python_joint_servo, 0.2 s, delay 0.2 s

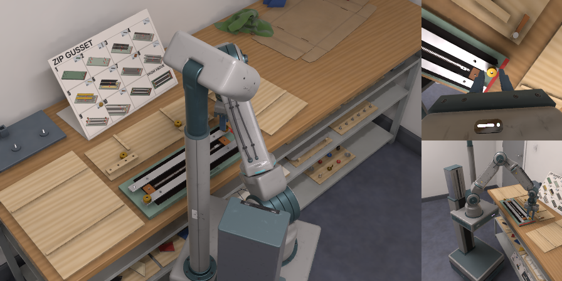R joints -55 34 -28 108 23 43 98, 470 267 64, 0 1 -100, 99 10 0, 32. Torso joints 473. Base. Camera -816 -141 1379, 65 23 -72, 34 -94 0
arm.servo_j([-0.959, 0.601, -0.497, 1.881, 0.409, 0.755, 1.702])
arm.gripper.move(0.032)
torso.move(0.473)
base.move(0.000, 0.000, 0.000)

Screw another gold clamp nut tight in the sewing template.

arm.servo_j([-0.891, 0.601, -0.339, 1.810, 0.268, 0.778, 1.256])
